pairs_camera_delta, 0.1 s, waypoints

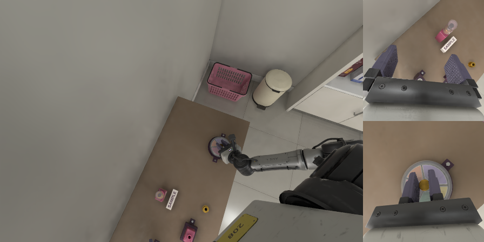R 203 123 894, -38 -38 84, 86 -47 18, 21. L -153 442 597, -19 -43 88, 97 -24 9, 94. Base. Head -39 69. Camera 933, 0 -36 -93

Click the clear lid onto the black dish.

R: position x=+0 y=+3 z=+8 rotation rx=-0.3 ry=+0.2 rz=+0.0 grip=-10 | L: position x=+0 y=+0 z=+0 rotation rx=-0.3 ry=+0.2 rz=-0.2 | base forward=+0 left=+0 turn_left=+0.0 | head pan=+0.1 tilt=+0.0
